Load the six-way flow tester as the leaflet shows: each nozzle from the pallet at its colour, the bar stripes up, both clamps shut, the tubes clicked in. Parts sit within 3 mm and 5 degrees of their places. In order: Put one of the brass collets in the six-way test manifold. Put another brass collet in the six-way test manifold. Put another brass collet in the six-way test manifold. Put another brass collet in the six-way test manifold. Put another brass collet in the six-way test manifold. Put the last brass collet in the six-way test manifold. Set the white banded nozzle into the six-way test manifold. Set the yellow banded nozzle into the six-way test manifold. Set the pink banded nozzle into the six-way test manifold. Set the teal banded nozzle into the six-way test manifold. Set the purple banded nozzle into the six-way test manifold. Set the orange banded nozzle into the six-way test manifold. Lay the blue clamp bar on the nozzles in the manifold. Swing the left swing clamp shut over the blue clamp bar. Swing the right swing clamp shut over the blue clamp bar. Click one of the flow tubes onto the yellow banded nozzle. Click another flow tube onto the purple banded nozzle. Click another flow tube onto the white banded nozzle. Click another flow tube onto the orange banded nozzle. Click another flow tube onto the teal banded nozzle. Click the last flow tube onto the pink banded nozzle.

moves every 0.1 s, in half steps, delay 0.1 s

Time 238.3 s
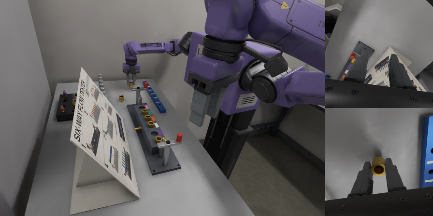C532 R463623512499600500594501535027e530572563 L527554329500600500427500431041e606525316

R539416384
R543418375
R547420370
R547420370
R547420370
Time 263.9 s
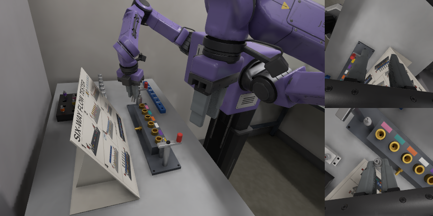C532 R480598424511596527595498468015e475520494 L527554329500600500427500431041e606525316

R592526407551502486500e554528304
R588526412549502485500
R579526419544502487500
R560532440532500491500
R540534460517500494500
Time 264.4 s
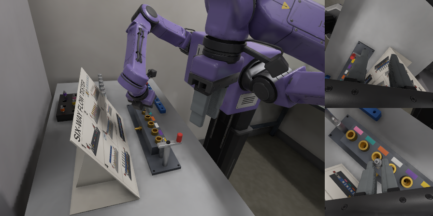C532 R497603407521579558594500466015e487526452 L528554328500600500427500431041e606525316

R521528480
hold
hold
hold
hold
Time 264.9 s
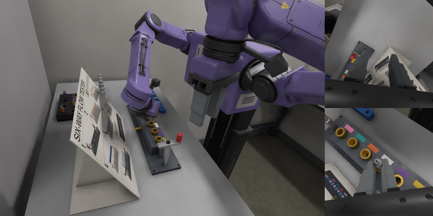C532 R499607404522577560594500466015e489529448 L527554329500600500427500431041e606525316

hold
R499508502503500499500
R500518504504500500500
R500526504
R499532502
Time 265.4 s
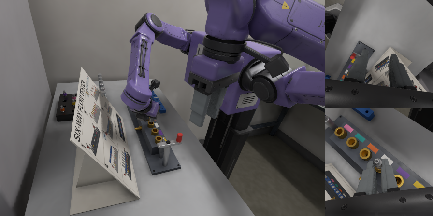C532 R499609404522576561594500466015e490531447 L527554329500600500427500431041e606525316

R500534500502500501500
R500534500e496528494
R500526500
hold
hold
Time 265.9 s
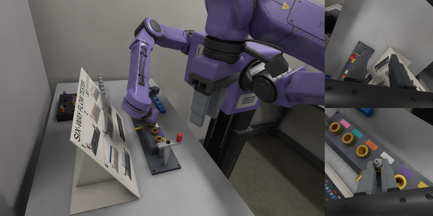C532 R499614404522575562594500467015e489535446 L527554329500600500427500431041e606525316

hold
hold
R502500501500500500513
hold
hold
R499500502
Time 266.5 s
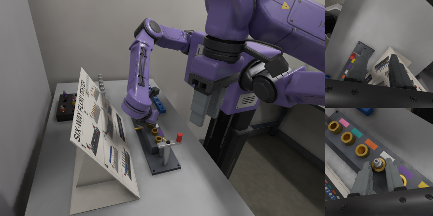C532 R499615404522576562594500466028e489535446 L527554329500600500427500431041e606525316

R499496502
R499480502
R500458500
R500430500
R497414503
R470412522494494500500e487442544
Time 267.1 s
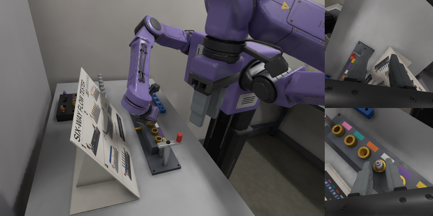C532 R499610404522576562594500466028e489532446 L527554329500600500427500431041e606525316

R440422547487486499508
R410436570479480498500
R393448585475476499500e439460627
R387456591473476498500e441472638
R383460594472474500500e445486644
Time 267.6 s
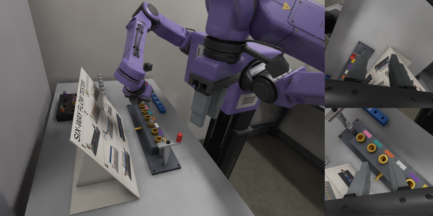C532 R489596412517581556597497474036e484521460 L528554329499600500427500431041e606525316

R383460594472474500500e455494646
R383462594474474500500e464504645
R383464594474474500500e472514642
R381470595474474500500e480526638
R381484595472472500500e484542633
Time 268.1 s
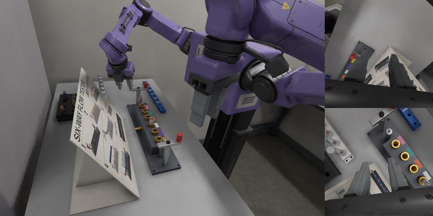C532 R467588430509590543599494491036e475520487 L528554329499600500427500431041e606525316

R382504593472472500500e488558624
R380530580472474500500
R377550561474474500500
R371564528474474500500
R366568497473476502500
